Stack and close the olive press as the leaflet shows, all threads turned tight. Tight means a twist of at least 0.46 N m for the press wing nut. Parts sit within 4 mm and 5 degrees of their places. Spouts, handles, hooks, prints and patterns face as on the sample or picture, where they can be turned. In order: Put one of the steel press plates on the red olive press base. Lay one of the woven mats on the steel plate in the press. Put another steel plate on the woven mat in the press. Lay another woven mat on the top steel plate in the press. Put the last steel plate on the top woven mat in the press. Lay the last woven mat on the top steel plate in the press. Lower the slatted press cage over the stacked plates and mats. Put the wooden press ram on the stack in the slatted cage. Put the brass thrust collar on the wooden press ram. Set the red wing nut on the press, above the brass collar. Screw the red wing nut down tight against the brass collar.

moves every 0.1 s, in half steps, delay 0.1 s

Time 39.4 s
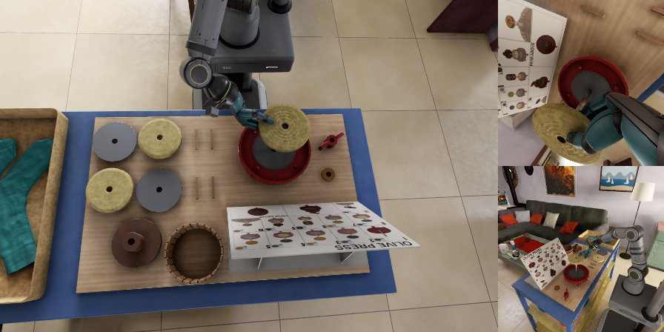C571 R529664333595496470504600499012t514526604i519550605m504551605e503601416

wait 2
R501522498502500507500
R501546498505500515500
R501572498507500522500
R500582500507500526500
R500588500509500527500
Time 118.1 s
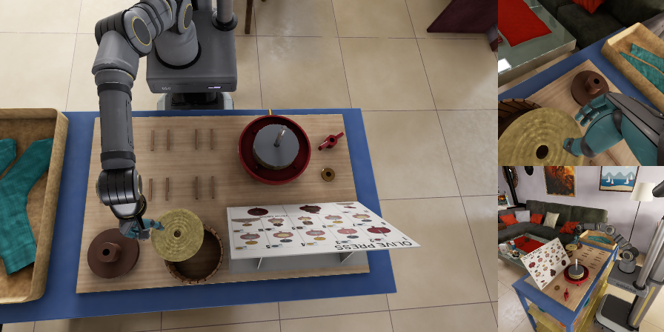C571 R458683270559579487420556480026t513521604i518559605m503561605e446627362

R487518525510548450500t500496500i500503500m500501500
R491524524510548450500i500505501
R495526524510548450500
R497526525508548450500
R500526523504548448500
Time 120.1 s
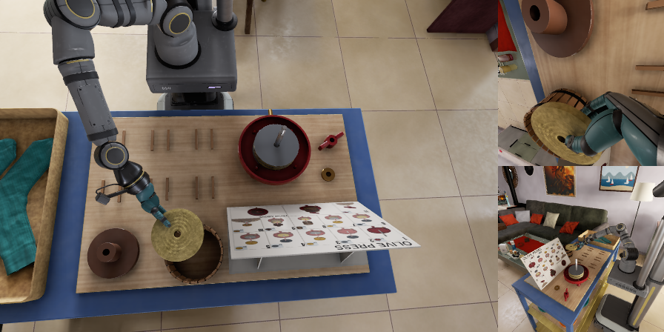C571 R467690273570500429500600500018t513522604i518553605m503553605e419629377

Rt500503500i500495500m500495500
R500498500t500503500i500495500m500495500
Rt500502500i500498500m500499500
Rt500510497i500494497m501498498
Rt501518494i499490495m501496497
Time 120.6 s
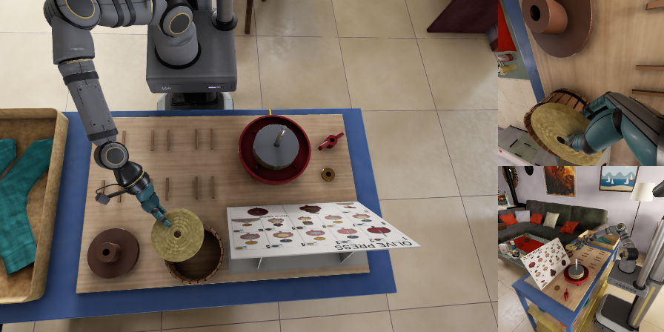C571 R467690273570500429500600500015t513523605i518550606m503550606e419629377

Rt502520493i499489495m501494497
Ri499488495m500493497
hold
hold
hold
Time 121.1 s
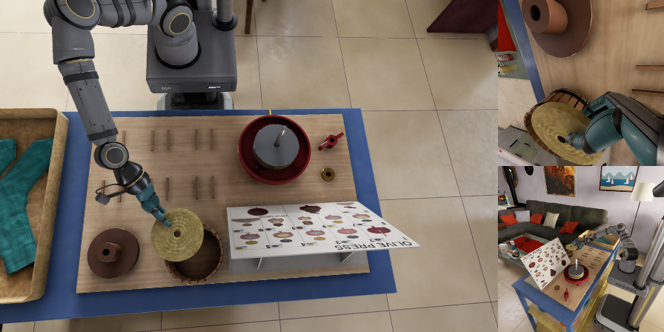C571 R467690273570500429500600500012t513525604i517549605m503550605e419629377

R503478503
R509454510500498500500
R531438531498492499500
R557436553498486499500
R577440573498482499500
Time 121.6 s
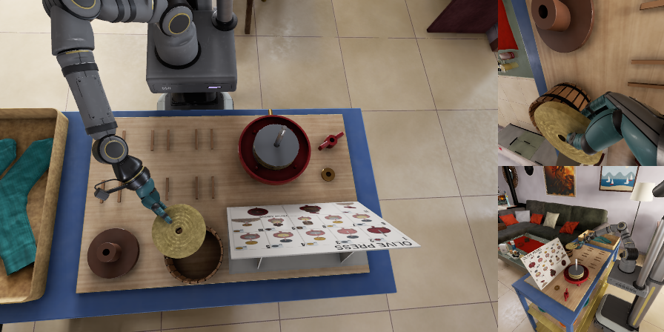C571 R469683276572500430500600500012t513525604i517549605m503550605e420625379

R587442581500480500500
R589444584501478498500
R590446584499478497500
R590446586499476497500e512468547
R590446586499478497500e513470545
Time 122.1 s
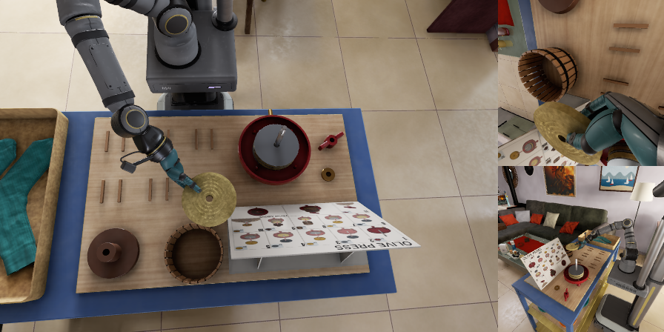C571 R487672293581499441501600499012t513525604i517549605m503550605e423615389

R589446584499478497500e516470544
R589446584499478497500e519470541
R590448584499478497500e520474539
R592452587500478500500e518478537
R593460588500478500500e515484529
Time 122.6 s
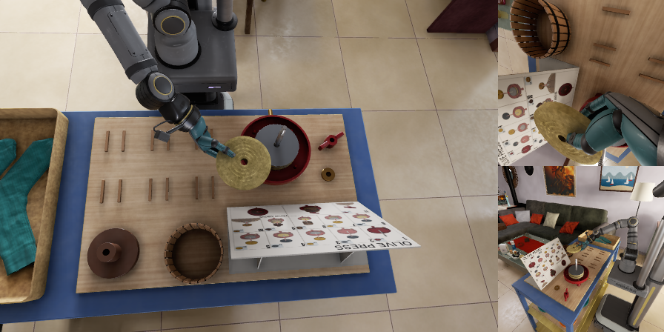C571 R508659314589498455502600499012t513525604i517549605m503550605e428607400

R593470588499478497500e512488519
R590482584499478497500e511492510
R582494577499480497500e508494501
R560514558501486498500
R537528537501490498500
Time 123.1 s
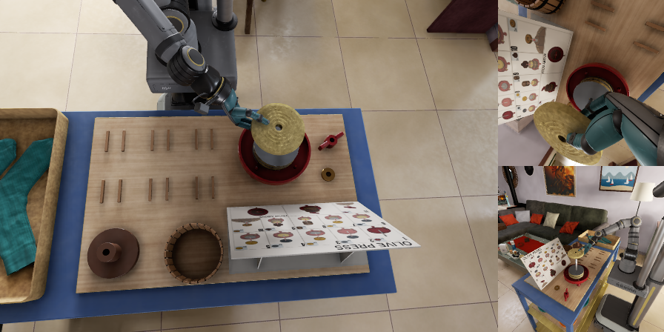C571 R525656330594497467503600499012t513525604i517549605m503550605e430605403

R517528517
R504518506500498500500
hold
hold
hold
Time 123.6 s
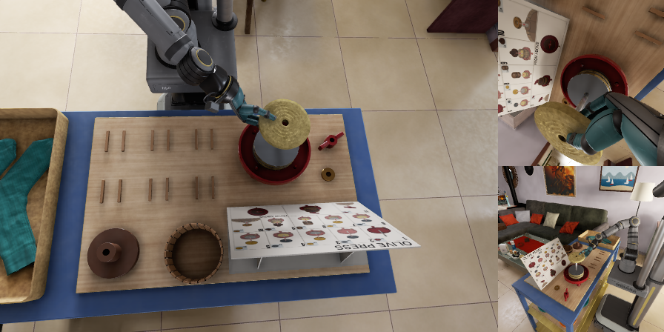C571 R529660334595496470503600499012t513525604i517549605m503550605e430606400

hold
hold
R501498498
R500498496
hold
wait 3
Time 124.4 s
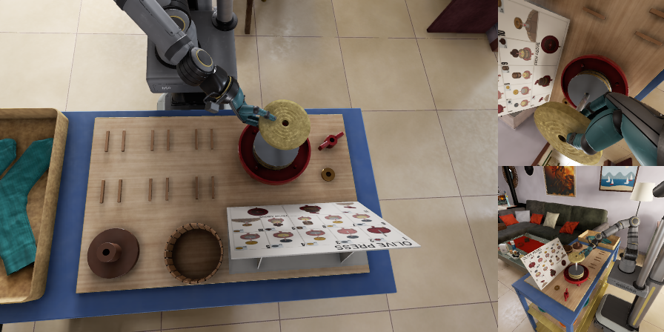C571 R529660333595497470503600499012t513525604i517549605m503550605e430606400

R503502499
R507506498
R507512498
R503516497
R501518498
R499518497
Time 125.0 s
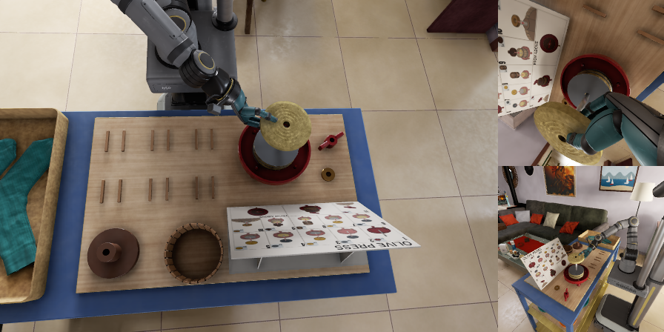C571 R530662333595496470503600499012t513525604i517549605m503550605e431606398

hold
R498506499
hold
hold
hold
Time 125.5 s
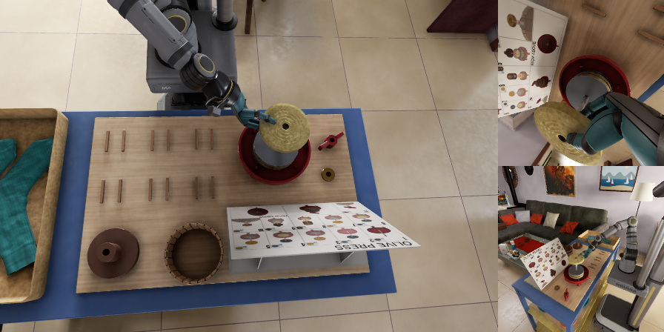C571 R530664333595496470503600499012t513525604i517549605m503550605e430607396

R501520498503500510500
R501542498508500520500
R503564499510500529500
R501574498512500536500
R503572499510500536500
R503562499510500531500t501515495i500491497m500496498
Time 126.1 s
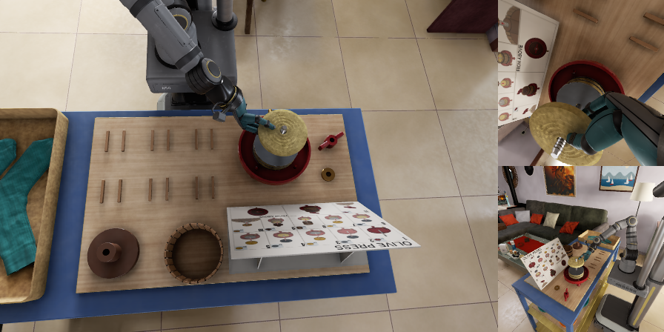C571 R530673333595511470490599504012t513525604i517549605m503550605e439603396

R503538497505500521500t500505499i500497499m500498500
R503516497t500499500i500501500m500501500
R503500497t500498500m500501500
R503494499t500498500i500501500m500502500
R503494499t500498500i500502500m500502500
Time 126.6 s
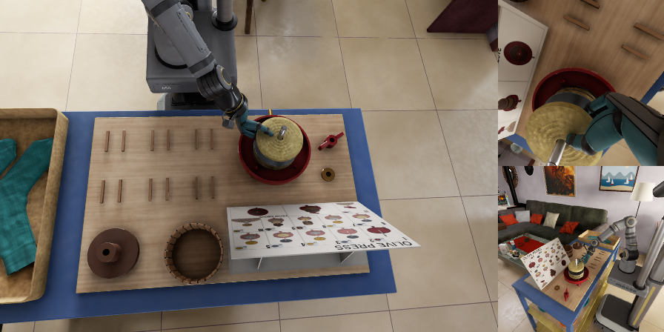C571 R530681333592526471475597507016t513523604i518551605m503552605e450600396

R500496500502500501500t500494500i500507500m500507500
R498498499505500510500i500508500m500507500
R493500502509500522500t500497500m500506500
R490500503511500534500
R488500504514500543500
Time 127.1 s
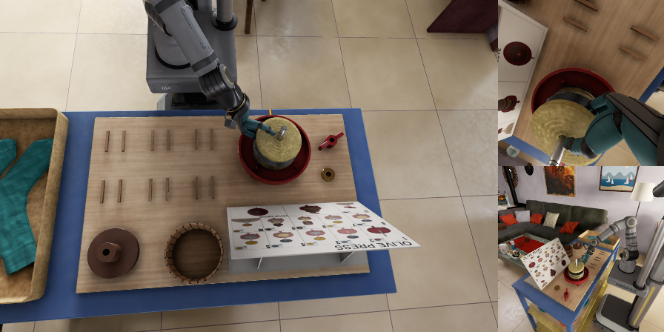C571 R530681333591531472471595509029t513518604i518559605m503559605e453599397

R486502503514500548500
R485506501516500550500
R483510500514502550500
R482512502514502548500
R477514504514502543500
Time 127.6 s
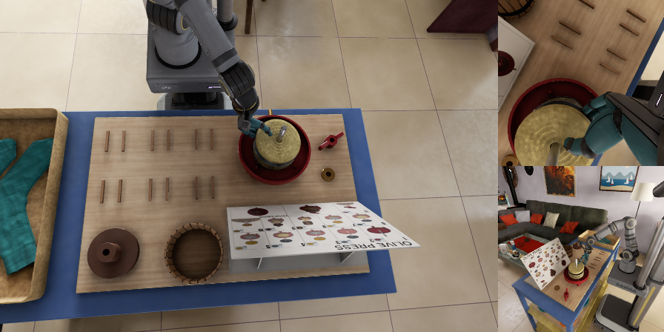C571 R526683334574564477439577519029t513518604i518560605m503560605e461600394

R476514506512500536500
R480510503508500524500
hold
R496500500500500504500
hold
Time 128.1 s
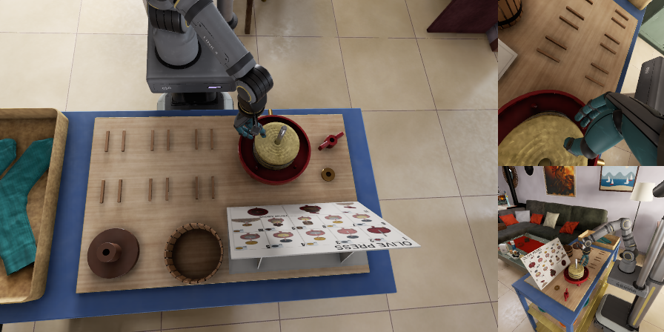C571 R522686335559579482425562524029t513518604i518560605m503560605e463602389

hold
hold
hold
R496482499503500510500
R494464500507500522500t500502500i500499500m500499500
R488448493509496533500t500506499i500496499m500498499
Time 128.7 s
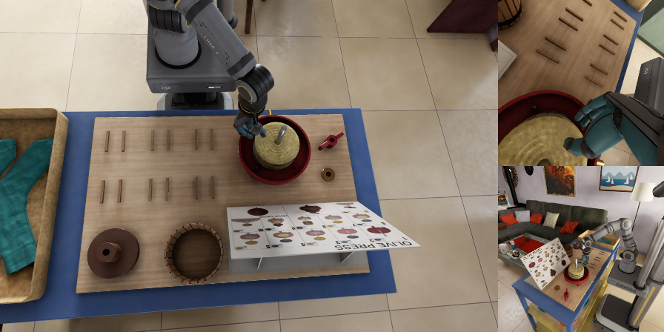C571 R522686335558579482424561524029t513518604i518560605m503560605e463602389

R482446485509488540500t500501500i500499500m500499500
R474462461506470543500t500506499i500496499m500498499
R465480438503454539500t501514497i500490498m500495499e514534445
R459498421499442538500t500501500i500499500m500499500e509534446
R455504413496436535500t499494501i500504501m500502501e507532453
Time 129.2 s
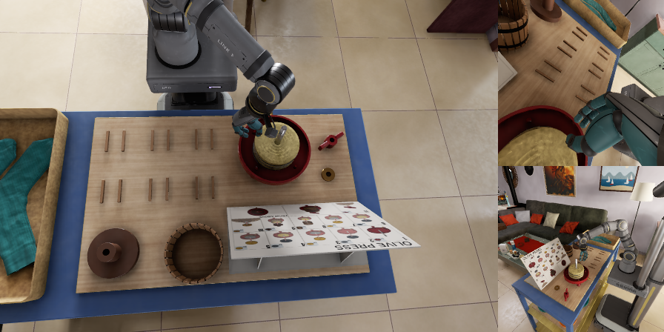C571 R517677329534594493407535510013t513529602i518552604m503556604e467607380

R455506413495434532500t499491502
R456508411495432532500
R454508411493432531500
R454508411490432533500
R454510411485432529500
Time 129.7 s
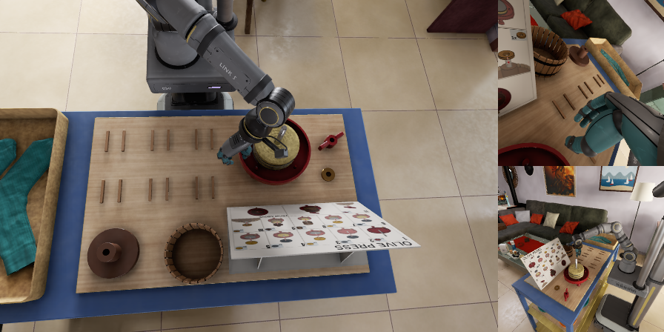C571 R508679313515599501406514469025t512521604i518558605m503559605e468612374

R453510412481432527500
R453510414478430524500
R452508416475430523500
R452508416473430520500e464488510
R451510418472432517500e462492510
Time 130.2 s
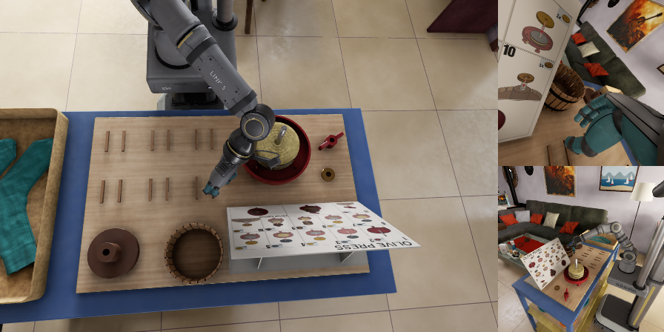C571 R498681294496600491431491428026t512520604i518558605m503559605e465612374

R451510418472434517500e462494505
R456510424473436516500
R463508437478446513500
R470508453484458509500
R483506472492474505500
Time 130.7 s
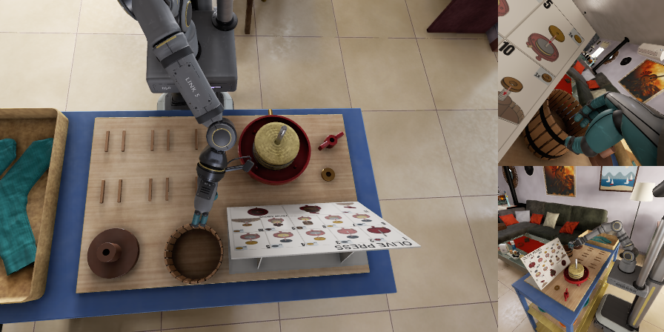C571 R488682276492594468475467409026t512520604i518558605m503559605e458611374

hold
R497500497
hold
hold
hold
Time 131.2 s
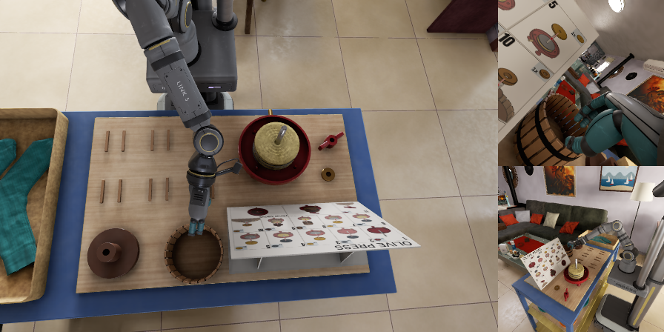C571 R487683273494594465483465408026t512520604i518558605m503559605e457611374

hold
R499500502
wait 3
R500522500
R500542500
R500554500
R500550500
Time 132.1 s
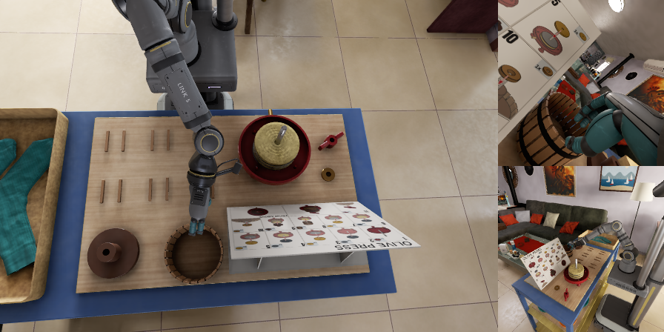C571 R487687274493594465483465408026t512520604i518558605m503559605e457613372

R500544500
R498540499
R498528499
hold
hold
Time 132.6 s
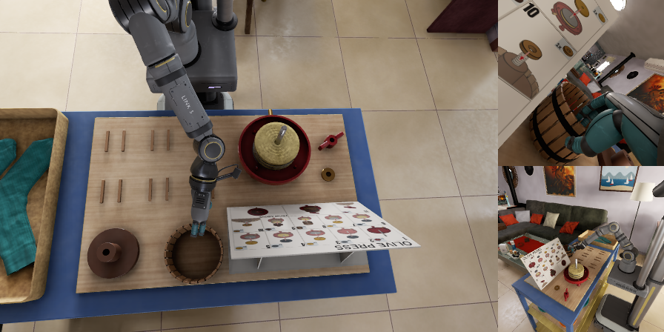C571 R487695274493594465483465408026t512520604i518558605m503559605e457616369

Rt500502500i500498500m500497500
Rt500505500i500496500m500495500
Ri500496500
Rt500504500i500496500m500495500
Rt500503500i500496500m500495500
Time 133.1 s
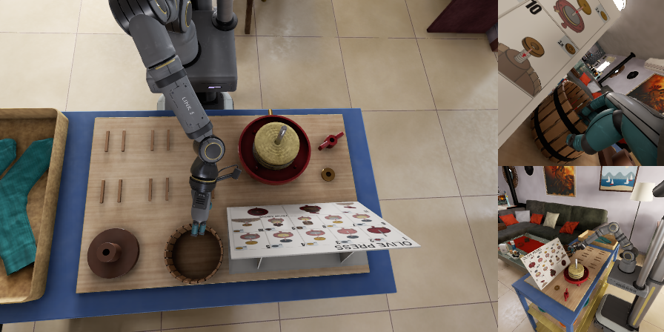C571 R487696274494594465483465408017t512525604i518554605m503554605e457616369

Rt500503500i500496500m500495500
Rt500504500i500495500m500495500
Rt500504500i500495500m500495500
Rt500504500i500495500m500495500
Rt500499500i500495500m500495500
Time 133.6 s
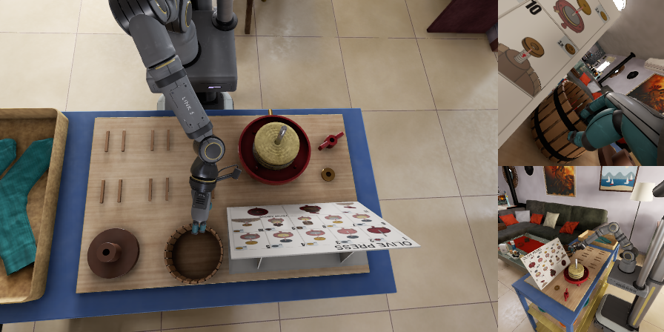C571 R487696274494594465483465408007t513529604i518548605m503547606e457616369

Ri500495500m500500499
Rt501515495i499492496m501495497
Rt504530486i498484491m501491495
Rt506539477i498478486m501487493
R500496500t505536479
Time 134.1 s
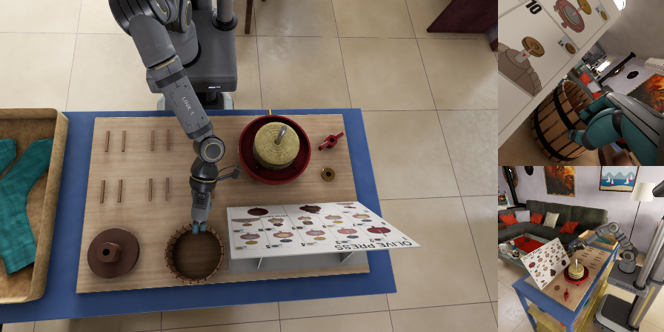C571 R487696274494594465483465408001t513532604i519545605m504546605e457616369

R500478500t505534479m501486492
R500458500
R498444499
R497442501
R497458501
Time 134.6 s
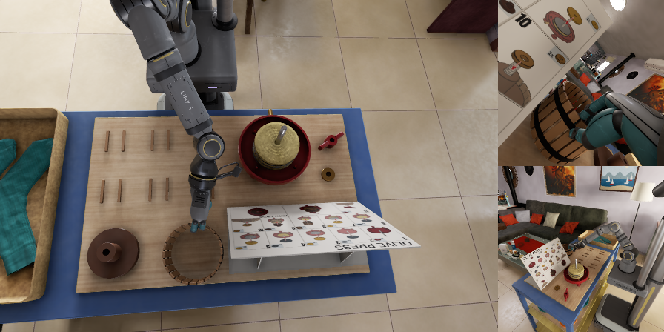C571 R487690274494594465483465408000t513532603i518545605m502546605e457614371

hold
R500490500497500501500
hold
hold
Rt504533480i498476486
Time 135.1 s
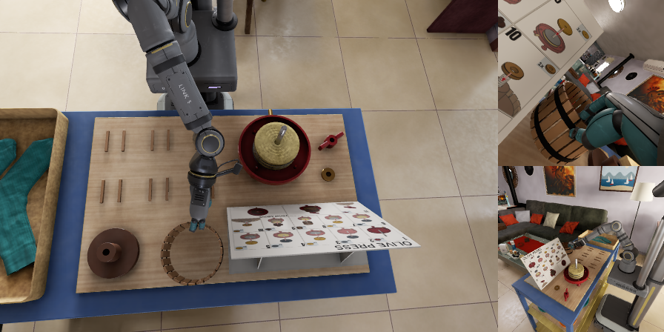C571 R487686274493593465483464408000t513532603i518545605m502546605e457612373

hold
Re521494508
Re536490513
Re549488518
Re547490517
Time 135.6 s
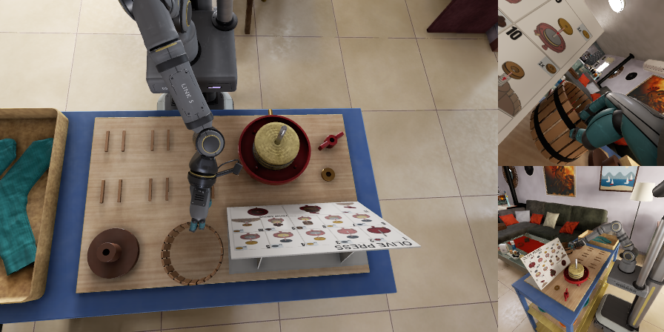C571 R487686274493593465483464408001t513532603i518545605m502546605e462611375

Re548492515
R496494500e545492517
R488476508e530484528
R478452520e508474541
R465420532e488460562
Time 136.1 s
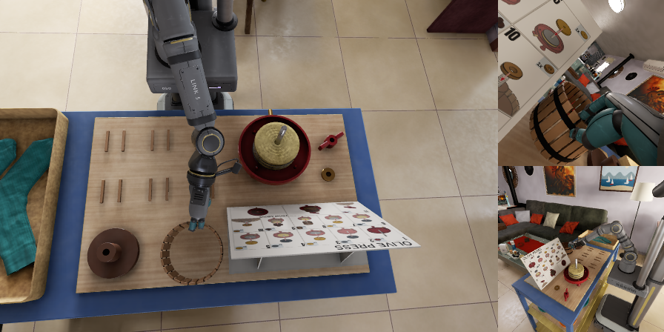C571 R486684274493593465483464408001t513532603i518545605m502546605e469609378

R452398542
R449382547
R445376550497500501500t504533481m503485491
R450376554
R461380560
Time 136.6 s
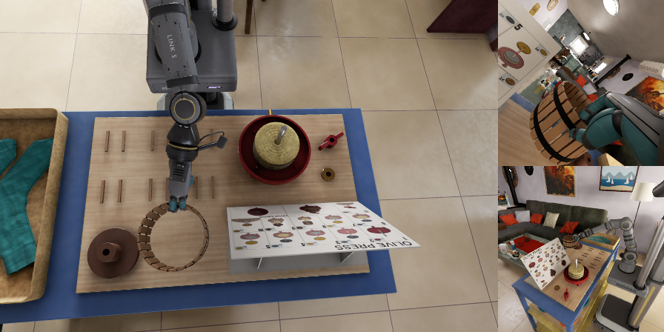C571 R476660284493593464483463409001t512532603i518545605m502546605e464599397

R492392574
R528410585
R569438591
R592464591499500502500
R606482588
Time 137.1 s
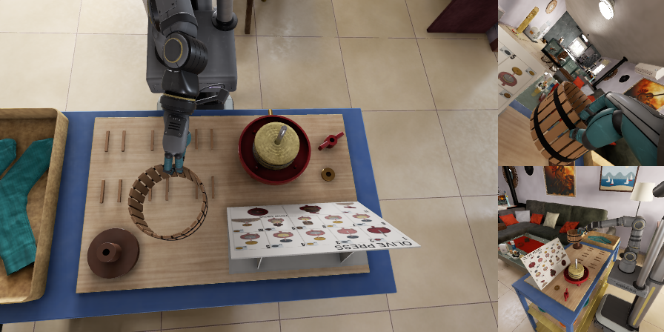C571 R482643301493593463483463409001t512532603i518545605m502546605e462596416

R612486588
R613488586
R612488588
R612490588499500502500
R612488588
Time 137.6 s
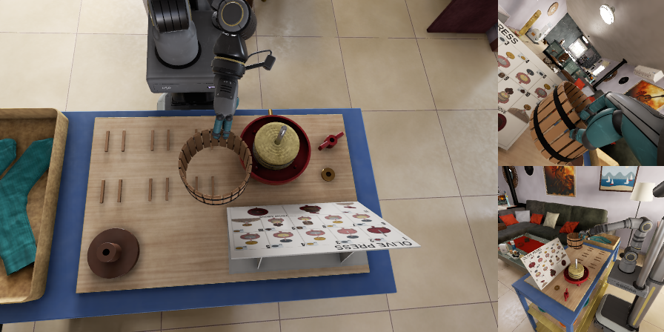C571 R505641320492593463483462409001t512532603i518545605m502546605e462597423

R611488586
R611488586
R611490586498500499500
R611492586
R606500582
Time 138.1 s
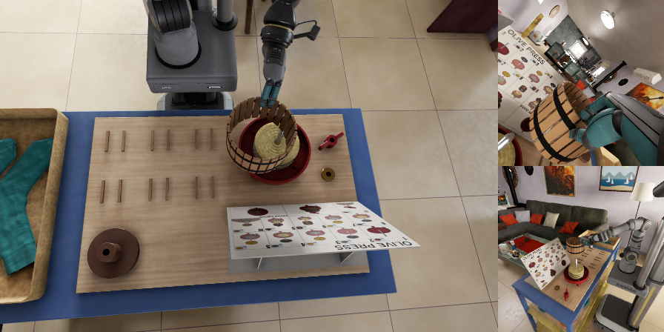C571 R529639338492592462484461409001t512532603i518545605m502546605e465597418

R595514573
R564546551
R535578528
R510602508
R500610500
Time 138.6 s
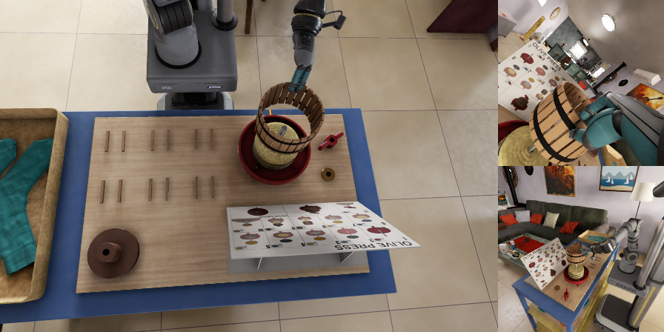C571 R542647349492592462483461409001t512532603i518545605m502546605e471598409

R498600499
R496582499
R496552499
hold
hold
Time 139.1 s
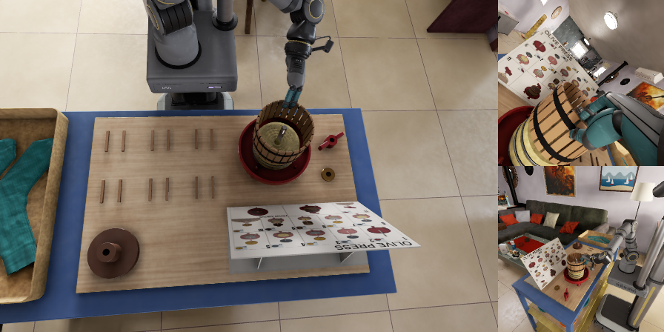C571 R542665349492592462484461409001t512532603i518545605m502546605e476600402

hold
hold
Rt504532481i498476485m502484490
hold
R497496497
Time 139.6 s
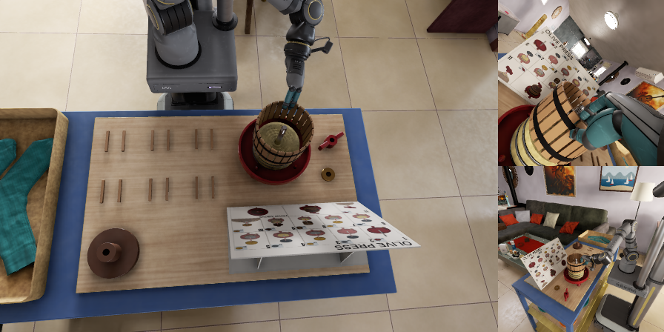C571 R542665349492592462484461409001t512532603i518545605m504546605e476600402

Ri498477486m500485491
hold
hold
R489506500
R482514502
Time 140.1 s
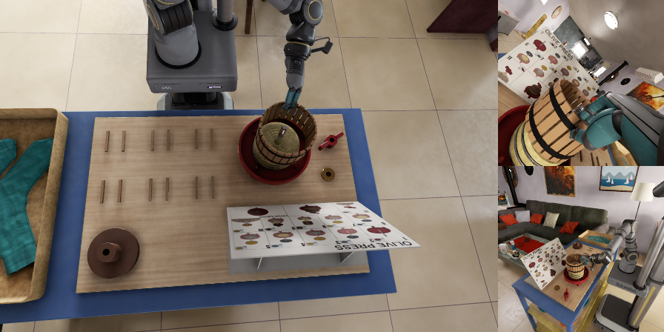C571 R541665348492592462484461409001t511532603i518544605m504547606e476600402

R480522501
R487524501t506532481m500483490
R494526500
R498526499
R498518499
